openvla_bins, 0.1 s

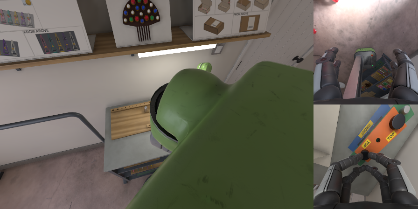R 314 -81 964, -2 63 78, -60 -63 49, 10, tips 17 -13 144, 18 13 145, -18 3 146, -18 -6 145. L -299 817 127, 0 62 79, -82 -45 36, 126, tips 18 74 147, 18 -74 147, -18 -74 147, -18 74 147. Base. Head -60 52. Camera 1666, 0 -62 -78

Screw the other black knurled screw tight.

128 128 128 128 128 128 0 128 118 132 128 141 134 128 146 135 128 111 135 128 128 128 128 128 128 255 128 128 128 128 128 128 128 128 128 128 128 128 128 128 128 128 128
